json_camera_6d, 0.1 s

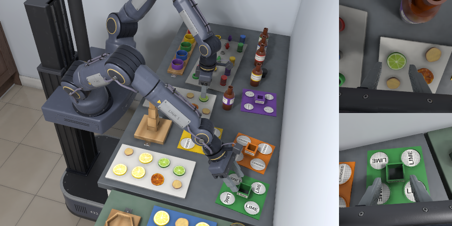R 224 226 1164, 54 75 37, -42 63 -65, 54. L 150 -96 1495, -2 72 70, -23 68 -70, 51. Camera 1876, 2 -72 -70
{"right": {"position": [0.224, 0.226, 1.164], "rotation": [0.727, -0.198, -0.658, -0.420, 0.629, -0.654], "gripper": 0.054}, "left": {"position": [0.150, -0.096, 1.495], "rotation": [0.972, 0.176, -0.155, -0.234, 0.676, -0.699], "gripper": 0.051}}

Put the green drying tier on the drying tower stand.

{"right": {"position": [0.236, 0.245, 1.174], "rotation": [0.727, -0.197, -0.657, -0.420, 0.629, -0.654], "gripper": 0.047}, "left": {"position": [0.150, -0.095, 1.495], "rotation": [0.972, 0.177, -0.155, -0.234, 0.676, -0.699], "gripper": 0.051}}
